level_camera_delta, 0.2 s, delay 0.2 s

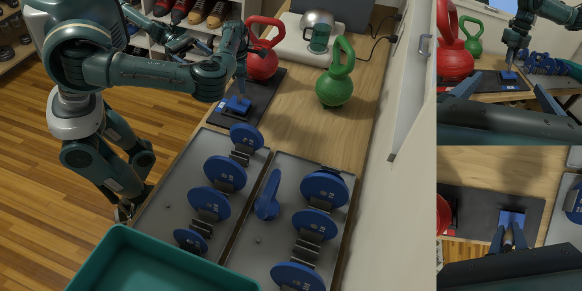R 83 761 995, 17 98 -4, -5 -4 -100, 18. L -73 740 1141, 73 11 -67, -67 1 -74, 110. Base. Camera 1712, 0 72 69, 100 0 0

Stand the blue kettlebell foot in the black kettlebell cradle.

R504509503499500503482 L500500500 B500500500
